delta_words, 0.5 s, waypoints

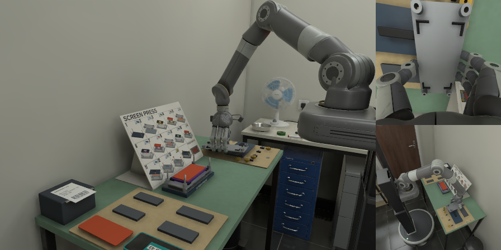R 188 429 1291, 6 100 -6, -43 -3 -90, 93, tips 0 -59 176, 30 57 178, 0 57 178, -30 57 178. Base. Camera 481, 0 24 97, 100 -2 0

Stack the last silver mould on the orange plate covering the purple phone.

R left 27 up 64 near 51 cw 10 close 14t500518499i500489500m500490500r500490500
